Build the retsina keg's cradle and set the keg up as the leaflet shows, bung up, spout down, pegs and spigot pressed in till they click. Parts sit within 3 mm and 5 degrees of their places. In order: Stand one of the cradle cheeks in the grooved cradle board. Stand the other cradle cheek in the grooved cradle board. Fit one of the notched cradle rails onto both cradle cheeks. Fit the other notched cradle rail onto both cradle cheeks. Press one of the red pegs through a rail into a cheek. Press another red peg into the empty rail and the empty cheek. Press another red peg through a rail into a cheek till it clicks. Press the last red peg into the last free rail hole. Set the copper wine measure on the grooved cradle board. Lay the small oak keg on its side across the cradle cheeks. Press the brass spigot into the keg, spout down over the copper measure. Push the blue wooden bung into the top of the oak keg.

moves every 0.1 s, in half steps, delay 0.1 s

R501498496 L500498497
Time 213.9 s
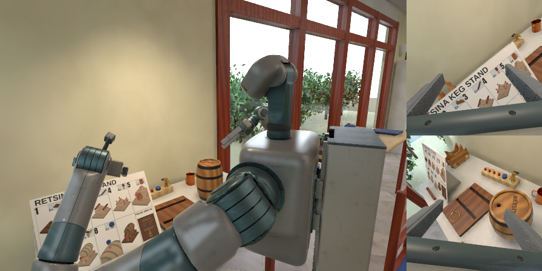C512 R524577538422559482509540591128e626605539 L409574449469541586593530519128e426610334

R500496497 L501496496
R500488497e500490500 L501490496e500492500
R501478498e500478500 L501478496e500482500
R503464497e500466500 L500466497e502468501
R503454497e500454500 L501454498e502456501
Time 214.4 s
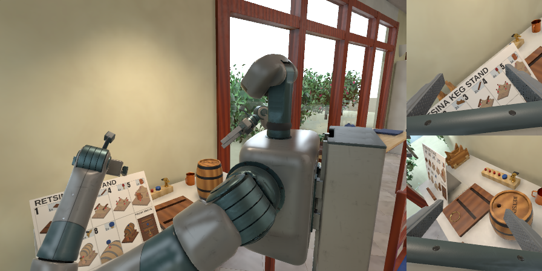C512 R523576538421559481509540591128e626604539 L409573449469541586593530519128e426609334

R501442496e499444502 L501442498e499446502
R500432497e499432504 L503432497e497436503
R500424497e499426507 L501424496e495430503
R501428498e500428506 L501428496e497434503
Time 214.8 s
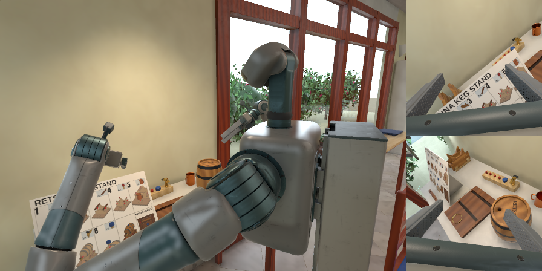C512 R524568538422559481509540591128e626596539 L409565449469541586593530519128e426601335

R503432497e500434503 L500434497e499438502
R501438496e499438502 L500438497e500442500
R501438496e499440502 L501438498e500442500
R501436496e499438502 L503436497e499440502
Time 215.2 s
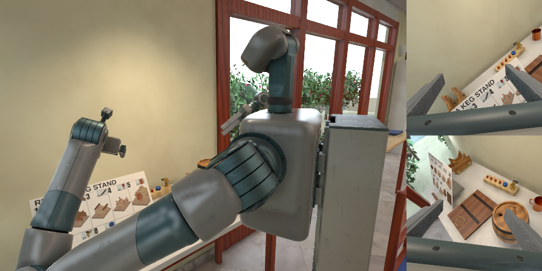C512 R524558538422559481509540591128e626586540 L409555449469541586593530519128e425591335

R501438496e500440500 L501440496e500442500
R501438496e500438500 L501438496e500442500
R501438496e500438500 L501438496e500442500
R501438498e500440500 L501440496e500442500
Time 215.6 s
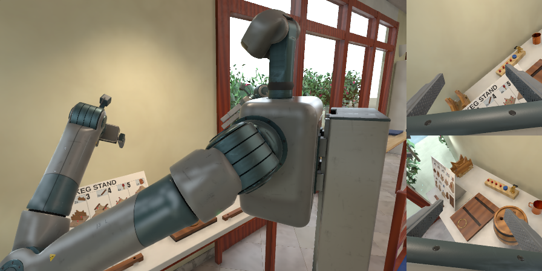C512 R524548538422559481509540591128e626576540 L409545449469541586593530519128e425582335

R501438498e499440502 L501440498e500442500
R501442498e500442500 L501442498e500444500
R501440496e500442500 L501440498e500444500
R501440496e500440500 L501440496e502444501
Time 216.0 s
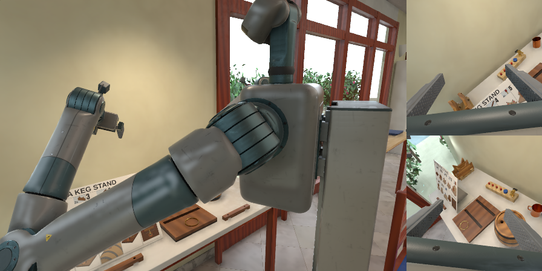C512 R524539538422559481509540591128e626567540 L409536449469541586593530519128e425572335

R501436496e499438502 L501438496e500442500
R501438496e500440500 L501440496e500442500
R501440496e500440500 L501440496e500442500
R501442496e500442500 L501440496e500444500
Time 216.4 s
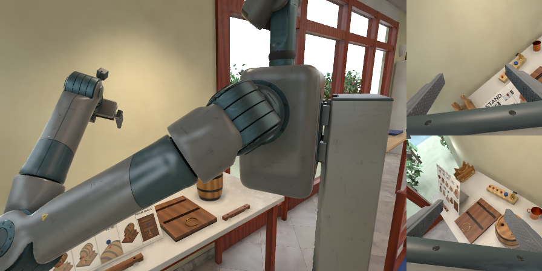C512 R524530538422559481509540591128e626558540 L409527449469541586593530519128e425563335

R503442497e500442500 L501442496e502444501
R503440497e500440500 L501440496e502444501
R503442497e500442500 L503442497e503444500
R500448497e501448496 L503448497e505448497
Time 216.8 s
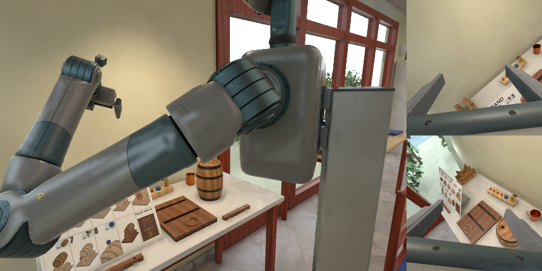C512 R524521538422559481509540591128e626549540 L409518449469541586593530519128e425554335

R500460497e501458496 L503460497e505460497
R501472496e500470497 L500474497e505474497
R501484496
hold
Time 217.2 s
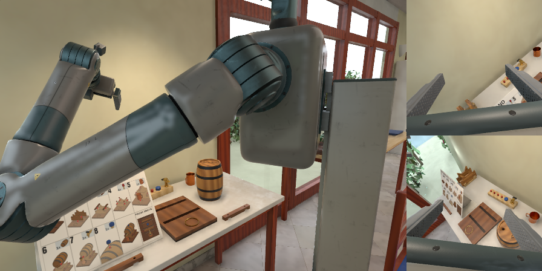C512 R524515538422559481509540591128e626542539 L409511449469541586593530519128e426547335

hold
L501496496
hold
hold
E505501
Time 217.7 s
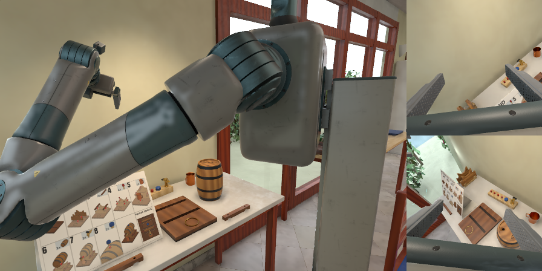C512 R523514538422559481509540591128e626542539 L409511449469541586593530519128e426547334

E526505
E554511
E576515
E579516
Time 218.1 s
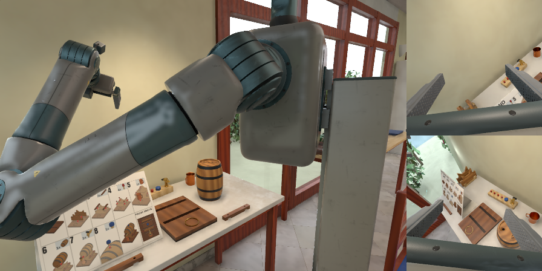C512 R523514538422559481509540591128e626542539 L409511449469541586593530519128e426546334

E559512
hold
hold
hold
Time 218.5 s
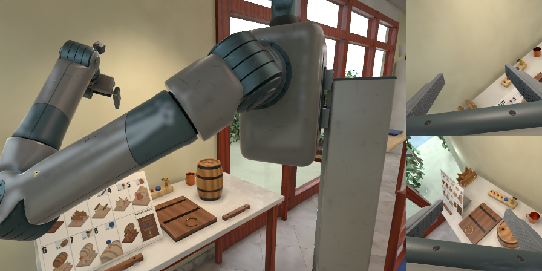C512 R523514538422559481509540591128e626542539 L409511449469541586593530519128e426546334

hold
hold
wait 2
B504496494
B512487481
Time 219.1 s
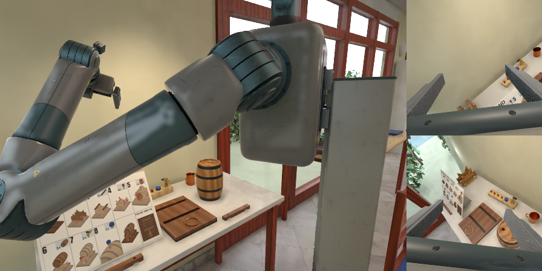C512 R524514538422559482509540591128e626542539 L409511449469541586593530519128e426546334

B521475465
B529465451
B535457441
B539452434
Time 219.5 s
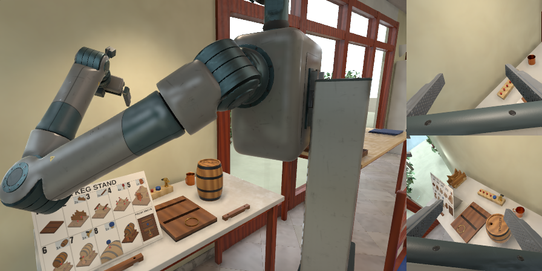C512 R536513555420559491519540590128e636541544 L412511478479540589595530509128e419547358

B540450431
B539453433
B535458440
B528466451
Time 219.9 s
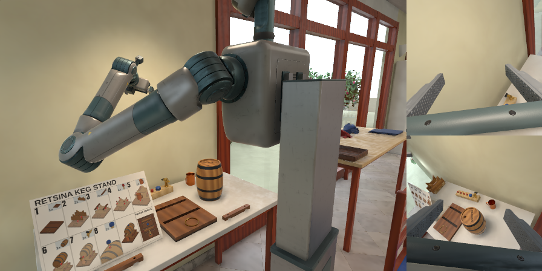C512 R564514584419559505535540584128e660542553 L428511533496541591595530491128e411546411

B520475464
B511487480
hold
hold
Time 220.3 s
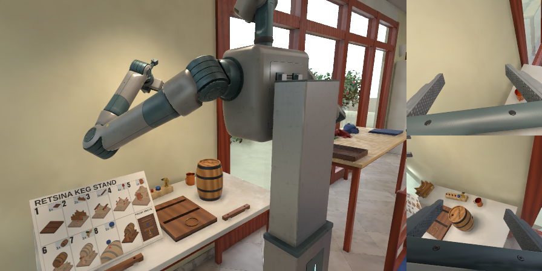C512 R580514595420559512543541581128e674542555 L439511555504541591594530482128e411546441

hold
hold
hold
hold
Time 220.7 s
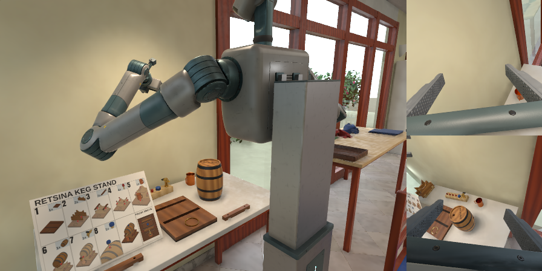C512 R578513593420559513543540581128e674541555 L438511553504541591594530482128e411546441

hold
hold
hold
hold
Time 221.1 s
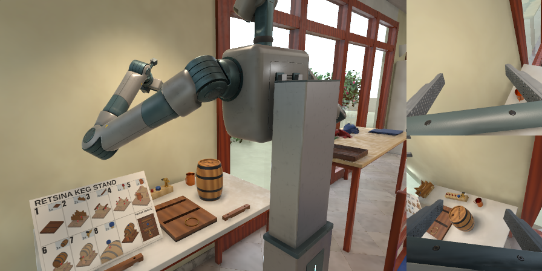C512 R579514594420559513543540581128e674541555 L439511554504541591594530482128e411546442

hold
hold
hold
L488504483486486499500
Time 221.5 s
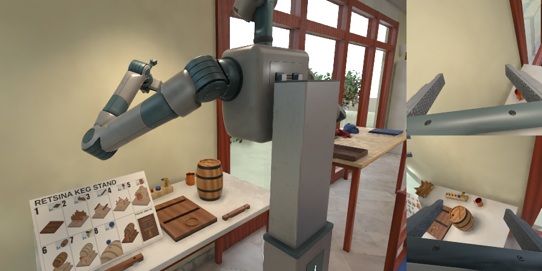C512 R579514594420559513543540581128e674541555 L438511554504541591594530482128e411546442

L474510466471470494486
L455522448457454496500
L441538436449446497484e468408533
L427556425444440498500e458392504
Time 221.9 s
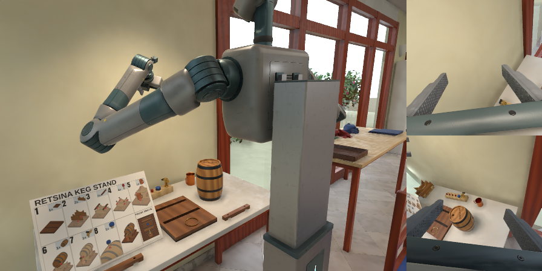C512 R579514593420559513543540581128e674541555 L434513549492554584596526493104e409541445

L415570415444438498491e452380473
L406580407449440499500e452384445
L399586402454444499493e459396430
L399592402462450500500e466410418
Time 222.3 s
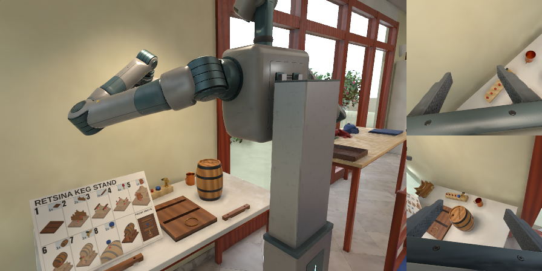C512 R579514594420559513543540581128e674541555 L422524538469574559595527516087e402524443

L401594406467456499493e474428414
L403594410474462500500e485458418
L406594413480468499494
L409596415486472499500
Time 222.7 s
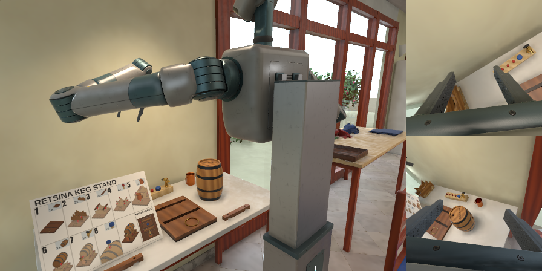C512 R579514593420559513543540581128e674541555 L406539524457583536589531533074e398512430

L409596418488474498495
L411596419491478498500
L410596421494480498494
L411598422495482496500
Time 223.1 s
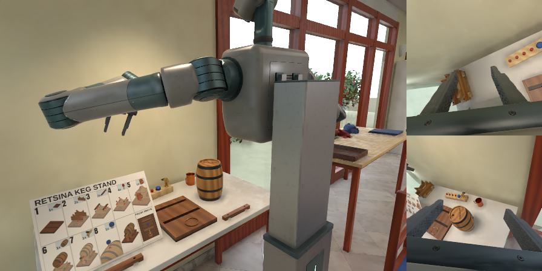C512 R579514593420559513543540581128e674542555 L392554512454585525584532543063e398515418

L410596424498484496495
L412596425501486496500
L413596426504488495494
L413596426507490495500
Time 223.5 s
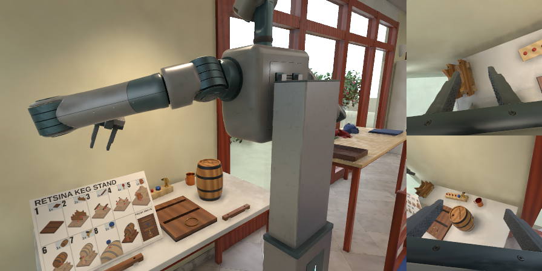C512 R579514593420559513543540581128e674542555 L378569501455587520581531550052e400518404

L415596427508492494500e518500427
L415596427509492492500e518498434
L413596429511494493500e517496441
L415598430512494492500
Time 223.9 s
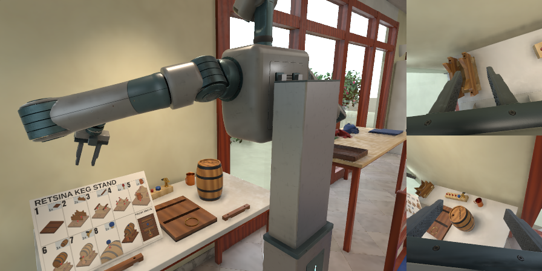C512 R579514593420559513543540581128e674541555 L364585490457588521580526555052e403519393

L416598432512496492497
L416598432515496491500
L416598432516498490500
L415598433516498490500
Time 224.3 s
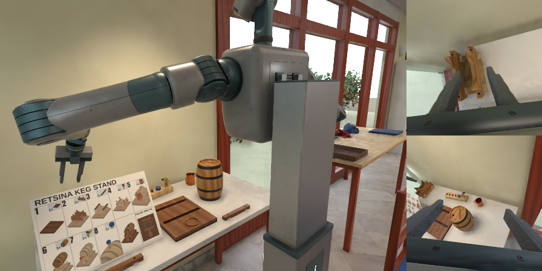C512 R578514593420559513543540581128e674541555 L351600480461589526579518558052e405519385

L416598436516498490500
L416598439517498488500
L420600442517496488500
L428592452513496490500
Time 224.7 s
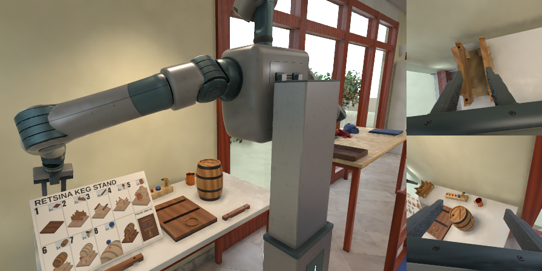C512 R578514593420559513543540581128e674541555 L338616470467589533580507560049e406523384

L443578466509494492500
L462552480
L482526490503496497500
hold
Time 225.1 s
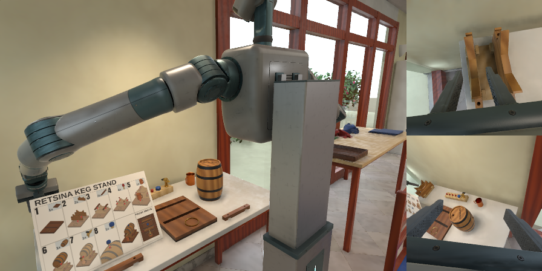C512 R578514593420559513543540581128e674541555 L329628465471588537578500562049e407531390

L501500498
hold
hold
hold
hold
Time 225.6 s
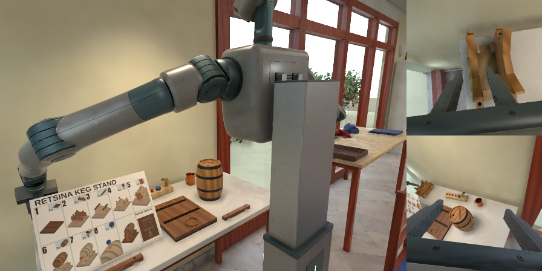C512 R578514593420559513543540581128e674541555 L329629464471588537578500563049e407532391

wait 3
L494524508
L486554520
L477578531
L475582534
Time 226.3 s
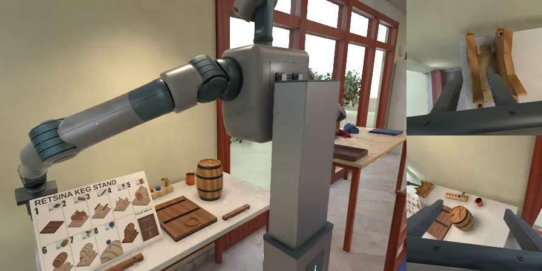C512 R579514593420559513543540581128e674541555 L328632465471588537578500563049e407534393

L478564526
L489542517
L495520506
L499506502
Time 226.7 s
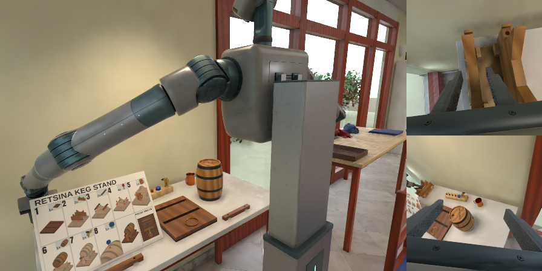C512 R578514594420559513543540581128e674541555 L324643470471588537578499562049e408543406

hold
L500498500502500501460
L500498500500500500460
L501498498500500500463
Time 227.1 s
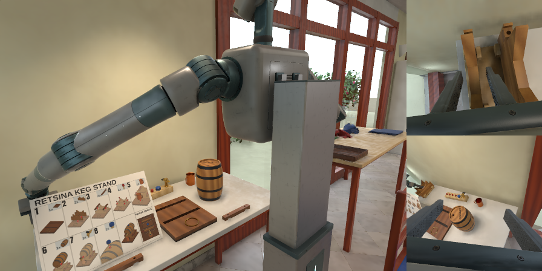C512 R578514593420559513543540581128e674542555 L324644470471588537578500563037e409544408

hold
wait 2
L501494498
L501470498
L503440500
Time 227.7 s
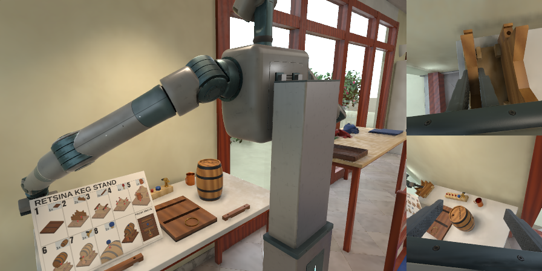C512 R578514593420559513543540581128e674541555 L324644470471588537578500563018e409544408

L504406501500504500500
L513386500500510500500
L527372504497518500500
L544364510496524499500
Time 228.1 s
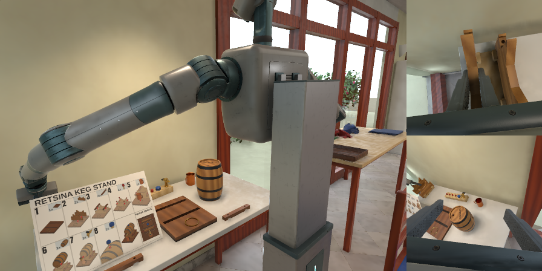C512 R578514593420559513543540581128e674541555 L324631471471588537580501561018e406537401

L560360515493530499500
L573362518491532498500
L583368522490532497500
L591372525490532497500
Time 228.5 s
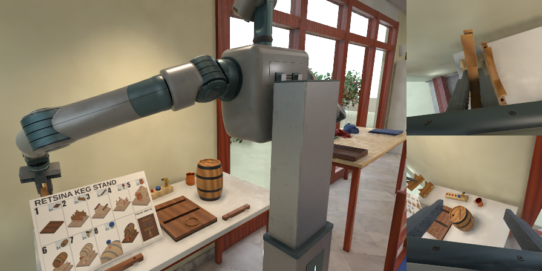C512 R578514593420559513543540581128e674541555 L333611473477590537588503548018e405525390

L599378527490530497500
L607384531491530495500
L613390533491530495500
L619398535491530495500
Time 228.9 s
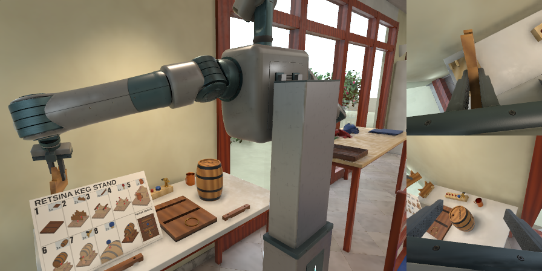C512 R578514593420559513543540581128e674541555 L348593477484592535594504534018e405516384

L623406536491530495500e497466495
L629414538491528495500
L634424538492528494500
L639432539492528494500
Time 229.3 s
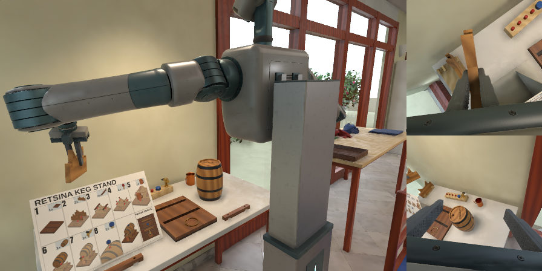C512 R578514593420559513543540581128e674541555 L364580482490594533598503521018e405510382

L643442540495528493500
L648452541495526493500
L650464541498526493500
L653476543498528493500
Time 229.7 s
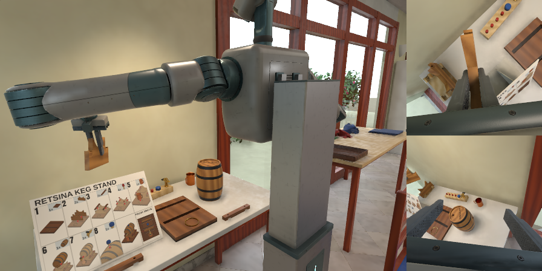C512 R578514593420559513543540581128e674541555 L388570489497595530600501505018e404509384

L655492542498528493500
L656504540501528493500
L654518539501530493500e487524554
L653528535504530493500
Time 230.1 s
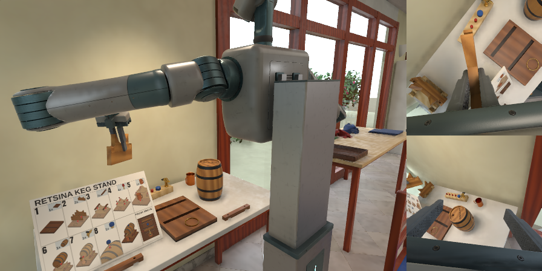C512 R578514593420559513543540581128e674541555 L411569495504596529600498491018e402511390

L648542531505532494500
L645552528506532492500
L639566523508534494500
L633578521508534494500
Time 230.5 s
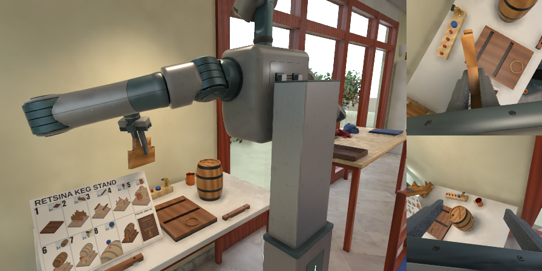C512 R579514593420559513543540581128e674541555 L434576501512595530596496474018e401517398

L625588517511536493500
L618596514512536495500
L609606509512538495500
L600614504511538496500
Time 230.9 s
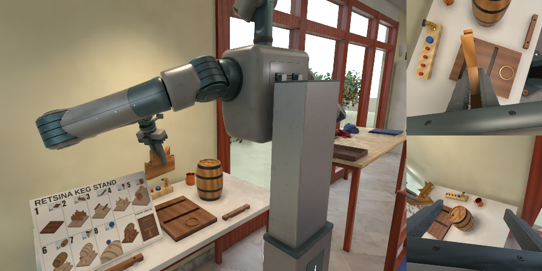C512 R579514594420559513543540581128e674541555 L453590504521593532590495456018e402527405

L591622500513540497500e528574520
L582628498513540497500e529570516
L570634493513540497500e530566511
L559638491511540499500e531564510
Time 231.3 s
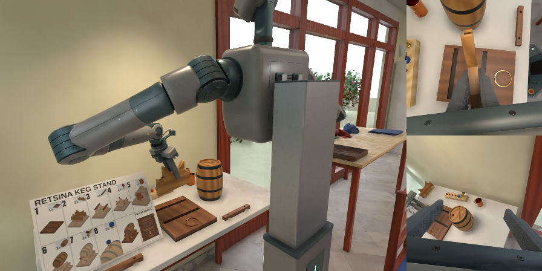C512 R579514593420559513543540581128e674541555 L468609505530590532578497438018e406539409

L543638489508536499500e531560510
L530632488507530501500e528554513
L516612490504520501500
L508588494
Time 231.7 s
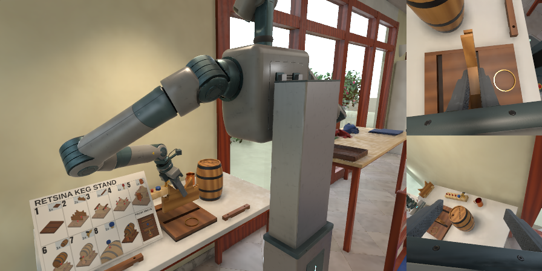C512 R579514593420559513543540581128e674541555 L474628504536588530566499425018e411549410

L501554496
hold
hold
hold
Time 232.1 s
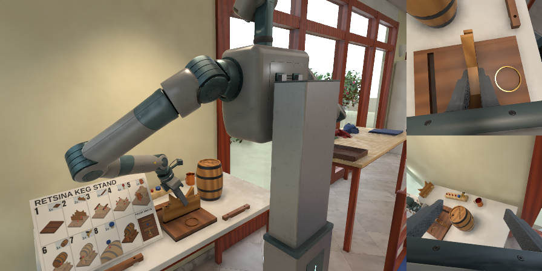C512 R579514594420559513543540581128e674541555 L475640503537588529562500422018e414554411

L500498497
hold
hold
hold
hold
L498498496
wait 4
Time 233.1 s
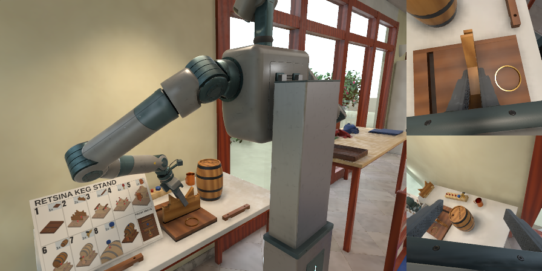C512 R579514593420559513543540581128e674541555 L475640503537588529562500422018e414554411

hold
L498498496
L498502496
L498506496
L500510497
L500512497
L500514497
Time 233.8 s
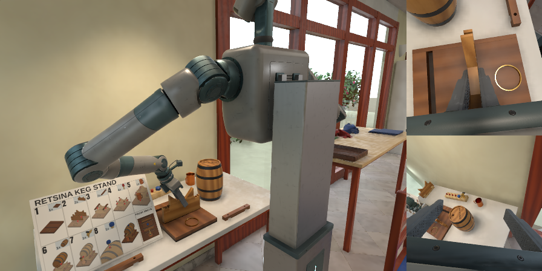C512 R579514593420559513543540581128e674541555 L475641503537588529562500422018e414554411

L500514497
L500514497
L500514497
L500510497
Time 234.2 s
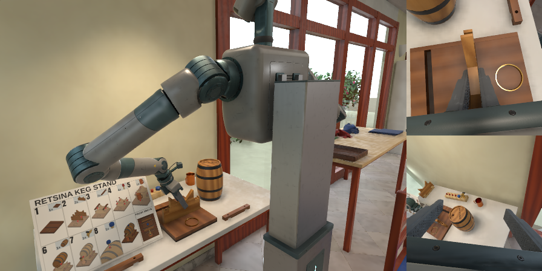C512 R579514593420559513543540581128e674541555 L475644503537588529562500422018e414555411

L500506497
hold
hold
L500500497500500500526
L500498497
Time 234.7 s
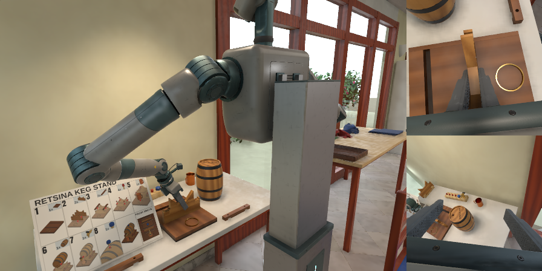C512 R579514593420559513543540581128e674541555 L475645503537588529562500422018e415556411

hold
L500492497
L494462492
L486428489500498500500
